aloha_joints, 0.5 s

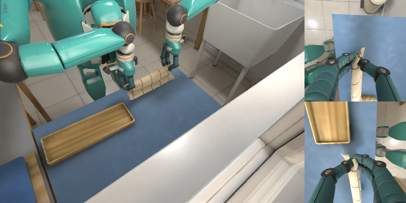R joints 78 36 -75 117 -104 89 96, 326 -33 88, -1 -1 -100, -100 1 1, 0, tips 0 -8 146, 12 4 147, -12 4 147. L joints 70 66 -73 131 -104 82 82, 321 188 91, 0 0 -100, 100 1 0, 0, tips 0 9 145, 12 -3 147, -12 -4 146. Torso joints 483. Base. Camera 775 -249 615, -49 38 -78, 57 82 5
[1.221, 1.148, -1.273, 2.293, -1.813, 1.427, 1.427, 0.00, 0.000, 0.009, 0.145, 0.012, -0.003, 0.147, -0.012, -0.004, 0.146, 1.362, 0.629, -1.305, 2.037, -1.820, 1.558, 1.680, 0.00, 0.000, -0.008, 0.146, 0.012, 0.004, 0.147, -0.012, 0.004, 0.147, 0.483, 0.000, 0.000, 0.000]

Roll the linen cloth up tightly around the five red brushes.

[1.221, 1.148, -1.273, 2.293, -1.813, 1.426, 1.426, 0.00, 0.000, -0.004, 0.139, 0.012, 0.009, 0.141, -0.012, 0.004, 0.143, 1.361, 0.628, -1.306, 2.036, -1.820, 1.558, 1.679, 0.00, 0.000, 0.005, 0.139, 0.012, -0.006, 0.142, -0.012, -0.006, 0.143, 0.483, 0.000, 0.000, 0.000]
